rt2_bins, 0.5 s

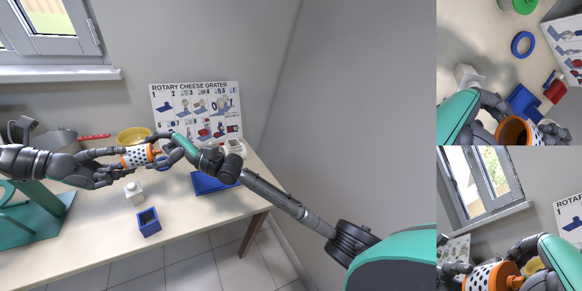R 497 29 194, 15 94 -32, 91 0 42, 48, tips 16 13 125, 25 78 125, 6 75 125, -10 43 56, -22 42 51. L 495 84 192, -4 -100 8, -26 9 96, 53, tips 15 -13 124, 24 -81 126, 6 -81 125, -10 -40 66, -21 -39 60. Base. Camera 158 -31 471, 72 -30 -62, -34 -94 6

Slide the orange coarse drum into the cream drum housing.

0 128 128 128 128 128 128 121 126 97 136 130 145 132 128 143 133 128 128 128 128 128 128 128 128 128 128 128 128 166 131 93 117 127 143 125 127 146 123 128 128 125 128 128 125 128 128 128
